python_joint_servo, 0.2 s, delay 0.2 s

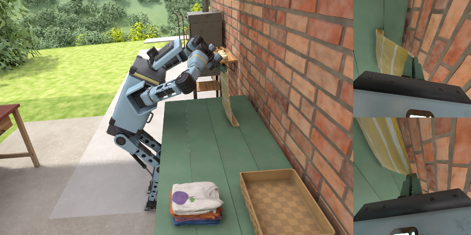R joints 143 31 -78 95 -108 93 -28, 608 -139 1196, 70 0 -72, 72 0 70, 4. L joints 137 28 -68 95 66 -100 -28, 604 134 1199, 70 1 -72, 72 2 70, 4. Torso joints 368. Base. Camera 332 -1804 1717, -4 89 -45, 100 0 -9
right.servo_j([2.499, 0.538, -1.357, 1.665, -1.883, 1.621, -0.480])
right.gripper.move(0.004)
left.servo_j([2.391, 0.487, -1.194, 1.663, 1.156, -1.749, -0.490])
left.gripper.move(0.004)
torso.move(0.368)
base.move(0.000, 0.000, 0.000)

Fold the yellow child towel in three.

right.servo_j([2.457, 0.593, -1.349, 1.845, -1.799, 1.690, -0.356])
right.gripper.move(0.000)
left.servo_j([2.390, 0.560, -1.252, 1.846, 1.297, -1.771, -0.340])
left.gripper.move(0.001)
